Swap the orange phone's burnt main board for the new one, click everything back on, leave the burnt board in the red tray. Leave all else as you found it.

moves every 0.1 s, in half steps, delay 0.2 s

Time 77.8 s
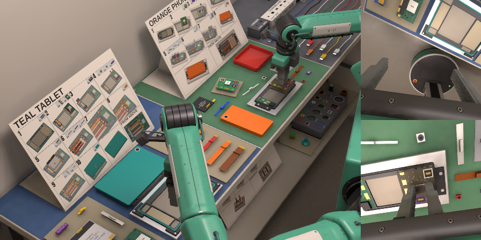C542 R578819661500600500559500581019e670768673 L493772500500600500535500594110e513741411

R454486591
R451494597e451458511
R452496599e442458509
R454500598
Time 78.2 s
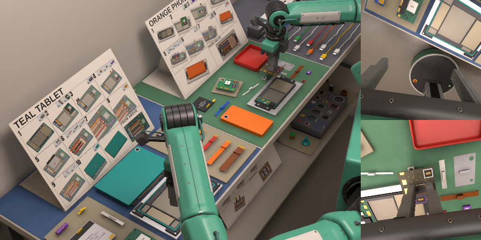C542 R568815680500600499559500581019e661759675 L493772500500600500535500594110e513741411

R453500596501498502500
R461506578e437452501
R470508555e446466500
R485504530
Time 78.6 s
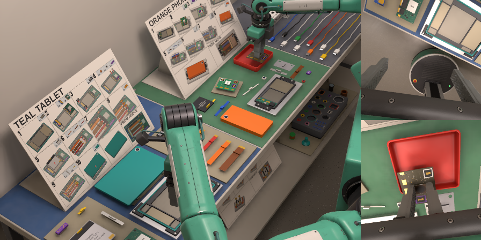C542 R560816698500600499558501581019e652752677 L493772500499600500535500594110e513741411

R498502508503500501500
hold
hold
hold
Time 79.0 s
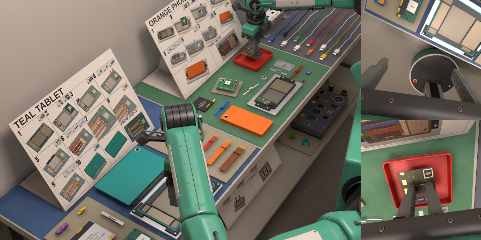C542 R557817704500600500558500582019e646748676 L493772500499600500535500594110e513741411

hold
R506510499500504500500
R511524498500508500500
R509530499
R504526500
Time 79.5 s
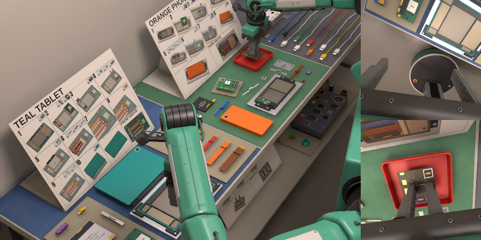C542 R558819703500600500559500580019e646748677 L493772500500600500535500594110e513741411

R501520497e486490499
R501512497e487486498
Re490490499
hold
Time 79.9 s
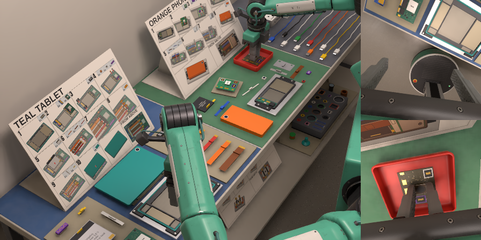C542 R558825704500600500561500579019e646749677 L493772500500600500535500594110e513741411

hold
R502500499500502500510
hold
hold
hold
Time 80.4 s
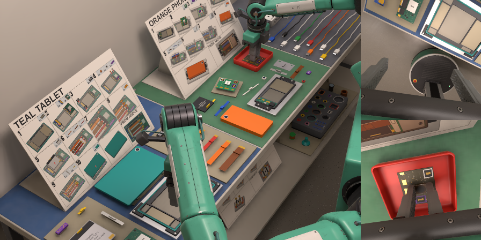C542 R558825704500600500561500579019e645748676 L493772500500600500535500594110e513741411

hold
R501494497
R501492497
R502482496
R500470493500498500500
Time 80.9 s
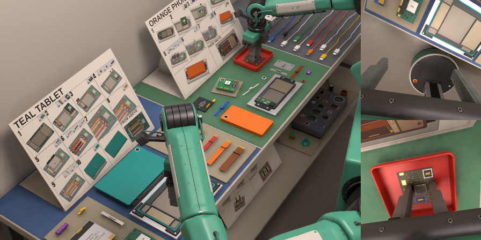C542 R558825704500600500561500579029e645748676 L493772500500600500535500594110e513741411

R487458475500496500500
R470456450500492500500
R451468427500484500500
R442484411500480500500
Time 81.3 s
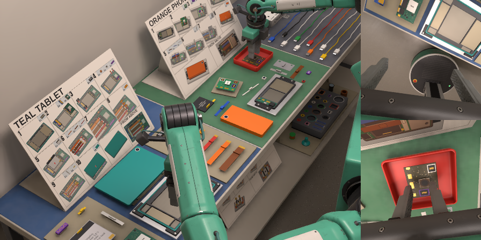C542 R556819701500600500560500580029e645746676 L493772500499600500535500594110e513741411

R439494406500478500500e439472492
R439498404500476500500e434476491
R440500405500476500500e430478489
R440498408500478500500
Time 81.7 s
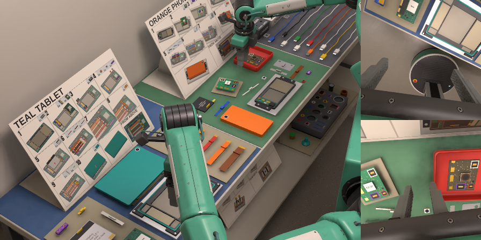C542 R544816683500600500548500588029e636740675 L493772500500600500535500594110e513741411

R452502424498484501500
R467506445498488501500
R485504472
hold
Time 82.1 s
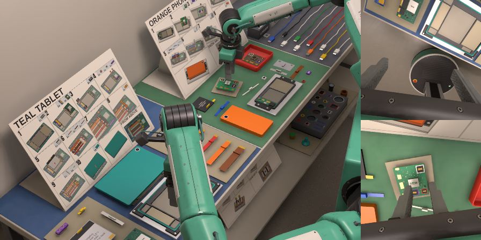C542 R532816666500600500535500594029e623735672 L493772500500600500535500594110e513741411

hold
hold
R501502502500504500500
R503506505500508500500
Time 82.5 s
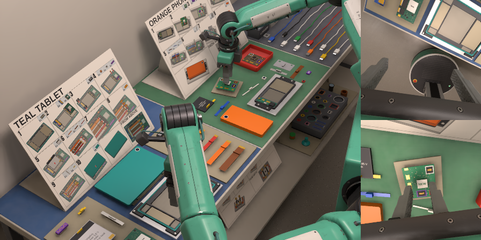C542 R531817664500600500533500594029e620734671 L493772500500600500535500594110e513741411

R504512502500508500500
R503516501
R502518499
R502514499e488496496
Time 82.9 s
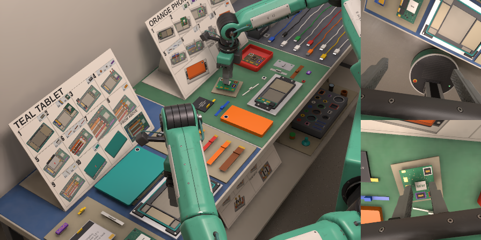C542 R531819664500600500537500593029e620735671 L493772500500600500535500594110e513741411

R502508499e489488493
Re489486493
hold
R502498499
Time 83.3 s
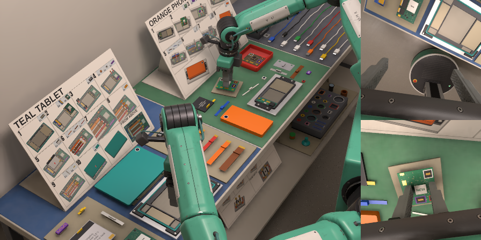C542 R531822664500600500537500593029e618734671 L493772500500600500535500594110e513741411

hold
R502498499500500500471
hold
hold
hold
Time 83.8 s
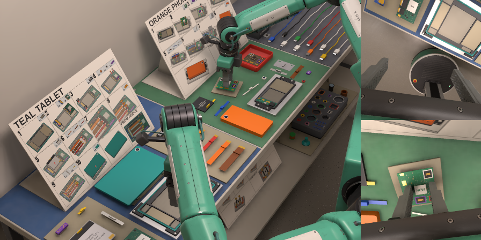C542 R531822664500600500537500593023e618733671 L493772500500600500535500594110e513741411

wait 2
R502490499
R502480499
R519470496
R546464495501504502500
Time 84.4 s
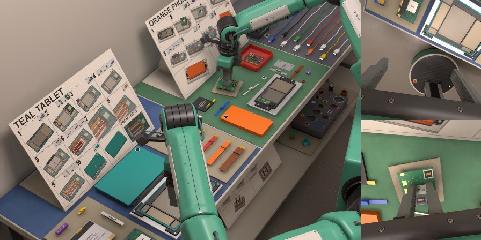C542 R531821665500600500537500593019e618733671 L493772500500600500535500594110e513741411

R579470495500510500500
R601482493500514500500
R611494491500516500500
R613498490501518497500e615564517
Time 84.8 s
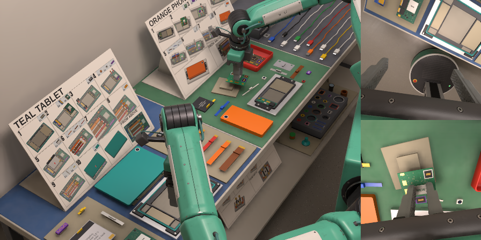C542 R545815663499600500543500590019e635733673 L493772500500600500535500594110e513741411

R616502491501518497500
R614508492499518498500
R597516490499516498500
R568528492501512497500
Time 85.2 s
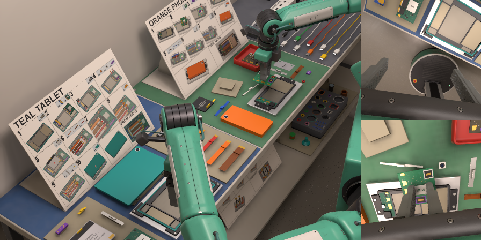C542 R566815661499600500552500585019e654746675 L493772500500600500535500594110e513741411

R537526496501508497500
R515514498
hold
hold
